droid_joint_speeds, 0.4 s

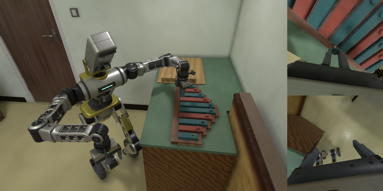R joints 101 42 -91 85 -82 97 -137, 502 -229 899, 0 0 -100, 0 -100 0, 110. L joints 75 82 -56 111 -85 109 100, 357 399 903, -1 0 -100, 94 -33 -1, 21. Torso joints 270. Base. Camera 1030 -365 1652, -66 45 -60, 61 79 -7

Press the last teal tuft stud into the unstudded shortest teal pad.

[0.00, 0.00, 0.00, 0.00, 0.00, 0.00, 0.00, 0.00, 0.41, -0.79, -0.44, -0.60, -0.22, 0.00, 0.19, 1.00, 0.002, 0.000, 0.000, 0.000]
